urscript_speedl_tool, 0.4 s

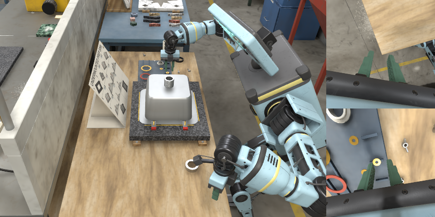R 72 1032 1644, 0 100 0, 100 0 4, 28. L 214 886 641, 0 100 0, 50 0 87, 31. Base. Camera 1076, 2 63 77, 100 -3 0

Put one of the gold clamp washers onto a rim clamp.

speedl(in_tool([-0.003, -0.014, 0.014, 0.00, 0.00, 0.00]), a=5) # right
rq_move(190) # right
speedl(in_tool([0.000, 0.000, 0.000, 0.00, 0.00, 0.00]), a=5) # left
rq_move(183) # left
set_base([0.000, 0.000, 0.000])
